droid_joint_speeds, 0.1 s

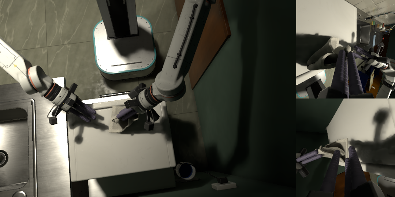R joints 110 54 70 99 106 36 3, 742 -133 1124, 51 64 -58, 50 -77 -41, 28. L joints 129 15 35 71 26 -55 -150, 764 -13 1171, 18 -72 -67, 17 -65 74, 9. Torso joints 769. Camera 926 58 2038, -24 4 -97, 14 99 1

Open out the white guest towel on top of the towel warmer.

[-0.13, -0.31, 0.05, -0.28, 0.08, -0.01, -0.19, 0.81, 0.02, 0.01, 0.00, 0.02, 0.00, 0.01, -0.01, 0.96, 0.000]
